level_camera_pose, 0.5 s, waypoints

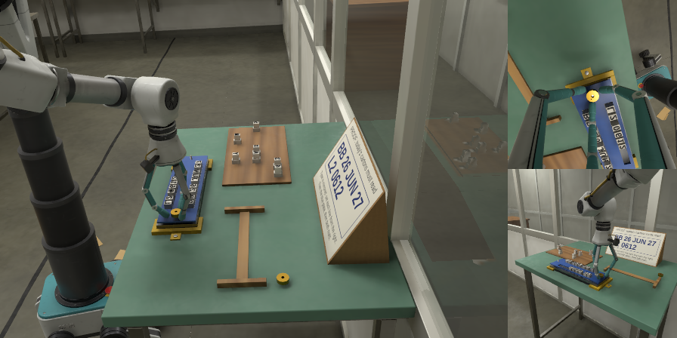R -218 635 906, 0 100 0, -66 0 75, 31, tips 0 -22 200, 19 11 200, -19 11 200. Base. Camera 680, -3 50 86, 100 5 0
R446659476500600500434500575031t500500500i500500500m500500500 B500500500

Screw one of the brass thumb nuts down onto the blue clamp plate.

R446659477499600500409499457026t500503500i497498500m503498500
